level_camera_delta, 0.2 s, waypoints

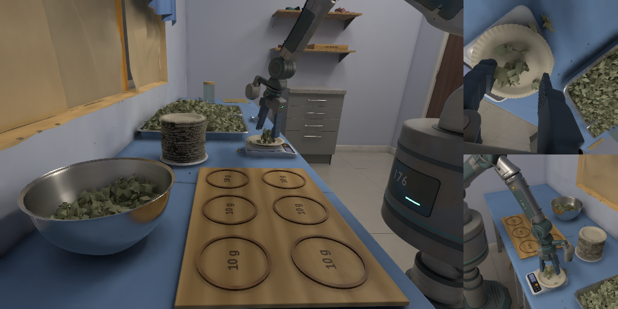R 127 247 1047, -22 94 25, -63 -33 71, 72. Base. Camera 342, 1 33 94, 100 -3 0

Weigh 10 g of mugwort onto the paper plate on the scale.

R500500500500498500500 B500499500
